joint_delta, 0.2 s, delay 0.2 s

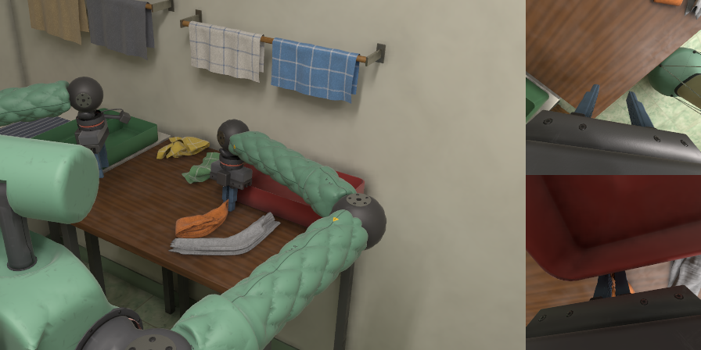R joints 93 11 -91 82 -81 91 -109, 789 159 13, -12 0 -99, 0 -100 0, 7. L joints 129 78 -114 125 105 -92 -9, 579 421 142, 5 -7 -100, -83 -56 0, 50. Torso joints 455. Camera -357 -710 903, 73 48 -48, 56 -83 2

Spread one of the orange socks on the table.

R526516495559448473543498 L500500500501500500500500
